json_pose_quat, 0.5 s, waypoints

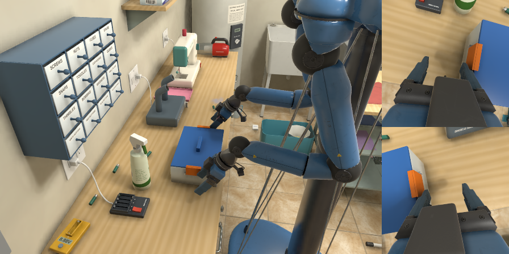R 379 -231 77, 58 -3 -81, -5 -100 0, 80. L 375 186 78, 59 4 -81, 6 -100 -1, 80. Base. Camera 258 1009 884, 15 -82 -55, -98 -18 0
{"right": {"position": [0.379, -0.231, 0.077], "rotation": [0.009, 0.951, -0.021, 0.307], "gripper": 0.080}, "left": {"position": [0.375, 0.186, 0.078], "rotation": [0.012, -0.950, -0.028, -0.310], "gripper": 0.080}, "base": [0.000, 0.000, 0.000]}

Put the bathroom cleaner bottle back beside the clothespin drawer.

{"right": {"position": [0.405, -0.216, 0.157], "rotation": [-0.043, 0.927, 0.097, 0.360], "gripper": 0.092}, "left": {"position": [0.328, 0.207, 0.108], "rotation": [0.008, -0.951, -0.029, -0.308]}}
